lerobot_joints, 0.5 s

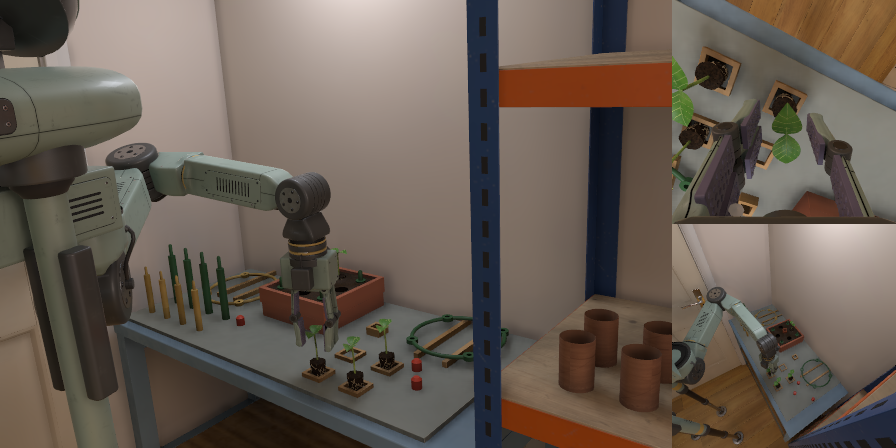R joints -38 106 84 132 74 84 -107, 528 -174 84, 0 0 -100, -22 97 0, 42. Torso joints 619. Base. Camera -314 -734 543, 83 50 -25, 50 -87 -7
{"j1.pos": -38.4, "j2.pos": 105.7, "j3.pos": 83.9, "j4.pos": 132.3, "j5.pos": 74.3, "j6.pos": 83.8, "j7.pos": -106.9, "grip.pos": 35, "t1.pos": 618.9, "forward.pos": 0.0, "left.pos": 0.0, "turn_left.pos": 0.0}

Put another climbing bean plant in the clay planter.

{"j1.pos": -37.5, "j2.pos": 103.8, "j3.pos": 89.4, "j4.pos": 133.2, "j5.pos": 79.5, "j6.pos": 80.9, "j7.pos": -107.8, "grip.pos": 18, "t1.pos": 619.0, "forward.pos": -0.1, "left.pos": 0.0, "turn_left.pos": 0.0}
